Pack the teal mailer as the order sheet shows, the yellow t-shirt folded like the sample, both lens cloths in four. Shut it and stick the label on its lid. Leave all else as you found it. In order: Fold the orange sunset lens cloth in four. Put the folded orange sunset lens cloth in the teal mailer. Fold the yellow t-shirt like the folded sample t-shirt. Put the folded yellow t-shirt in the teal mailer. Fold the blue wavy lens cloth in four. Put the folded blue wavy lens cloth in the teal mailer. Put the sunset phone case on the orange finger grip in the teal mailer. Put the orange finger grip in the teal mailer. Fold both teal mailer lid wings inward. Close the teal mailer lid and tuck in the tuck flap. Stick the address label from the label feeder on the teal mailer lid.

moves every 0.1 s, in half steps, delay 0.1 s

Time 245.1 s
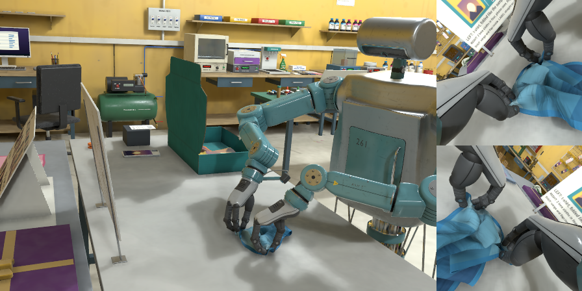C516 R517638532500600500429500430010t515531624i521557626m504556626e530580622 L534639504500600500599500517011t515468624i521440625m504444625e626592482

Rt500504500i500494500m500494499 Lt500496500i500505500m500505500
Rt500505500i500494499m500494499 Lt500496500i500505500m500505500
Rt500506500i500493499m500495500 Lt500496500i500505500m500505500
Rt499506500m500496500 Lt500495500i500505500m500505500
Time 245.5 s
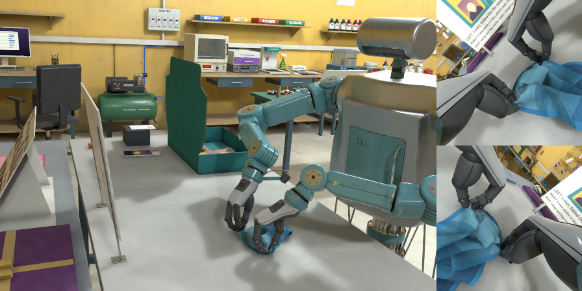C516 R517638532500600500429500430001t516534625i521550625m504550625e530580622 L534639505500600500599500517002t516464624i521446625m504449625e626592482

Rt499507499 Lt500495500i500505499
Lt500494500i500506499
Rt500511497i499496499m501494498 Lt500497499i500503499
Rt501515496i499494498m501493497 Lt500492498i499506498m500503499
